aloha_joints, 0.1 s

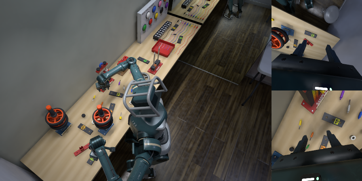R joints 86 78 -82 119 -102 100 114, 386 -394 180, 7 -24 -97, -96 -27 0, 66. L joints 133 60 -95 119 120 -102 39, 343 234 378, 12 -5 -99, 38 92 0, 66. Torso joints 371. Base. Camera 116 599 1521, -1 -59 -81, -100 3 -1
[2.330, 1.055, -1.659, 2.074, 2.102, -1.775, 0.687, 0.60, 1.493, 1.361, -1.432, 2.084, -1.780, 1.737, 1.992, 0.60, 0.371, 0.000, 0.000, 0.000]

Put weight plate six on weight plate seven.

[2.330, 1.053, -1.659, 2.074, 2.103, -1.775, 0.689, 0.60, 1.493, 1.362, -1.433, 2.083, -1.780, 1.736, 1.991, 0.60, 0.371, 0.008, -0.005, -0.111]
